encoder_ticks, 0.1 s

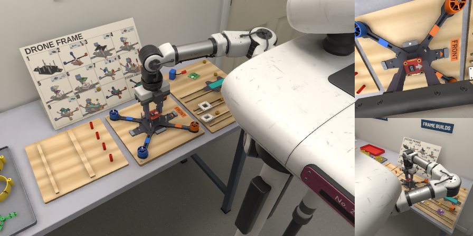R joints 46 100 -85 122 -79 89 76, 628 113 71, 0 0 -100, 2 -100 0, 41. Torso joints 601. Base. Camera -48 486 800, 58 -41 -70, -56 -83 2
2570,3180,1080,3439,1148,3059,2908,41,601,0,0,2048

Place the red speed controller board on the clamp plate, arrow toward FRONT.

2569,3177,1073,3440,1142,3055,2909,33,601,0,0,2048
